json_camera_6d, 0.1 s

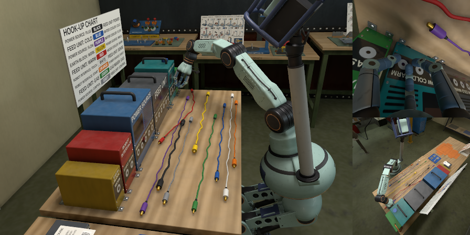R 11 -198 1781, -38 85 36, -14 33 -93, 19, tips 0 -34 146, 9 5 147, -9 -1 147. Base. Camera 719, -5 -89 -46
{"arm": {"position": [0.011, -0.198, 1.781], "rotation": [0.915, 0.402, 0.005, -0.139, 0.327, -0.935], "gripper": 0.019, "thumb": [0.000, -0.034, 0.146], "index": [0.009, 0.005, 0.147], "middle": [-0.009, -0.001, 0.147]}, "base": [0.000, 0.000, 0.000]}

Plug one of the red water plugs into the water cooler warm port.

{"arm": {"position": [0.011, -0.199, 1.783], "rotation": [0.913, 0.407, -0.021, -0.166, 0.324, -0.932], "gripper": 0.021, "thumb": [0.000, -0.034, 0.146], "index": [0.008, 0.005, 0.147], "middle": [-0.011, 0.000, 0.147]}, "base": [0.000, 0.000, 0.000]}
